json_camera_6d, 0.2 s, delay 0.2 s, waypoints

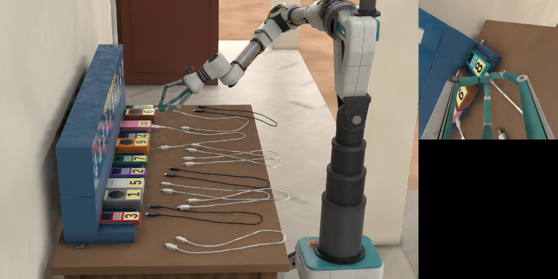R -195 -129 2761, -80 57 21, 60 72 34, 2, tips 0 -1 195, 10 3 198, -9 2 198. Base. Camera 1052, 0 -91 -40
{"arm": {"position": [-0.195, -0.129, 2.761], "rotation": [-0.040, -0.401, 0.915, 0.603, 0.721, 0.342], "gripper": 0.002, "thumb": [0.000, -0.001, 0.195], "index": [0.010, 0.003, 0.198], "middle": [-0.009, 0.002, 0.198]}, "base": [0.000, 0.000, 0.000]}

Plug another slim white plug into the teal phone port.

{"arm": {"position": [-0.206, -0.130, 2.761], "rotation": [-0.033, -0.403, 0.915, 0.601, 0.723, 0.340], "gripper": 0.012, "thumb": [0.000, 0.005, 0.193], "index": [-0.015, -0.005, 0.187], "middle": [0.016, -0.006, 0.187]}, "base": [0.000, 0.000, 0.000]}
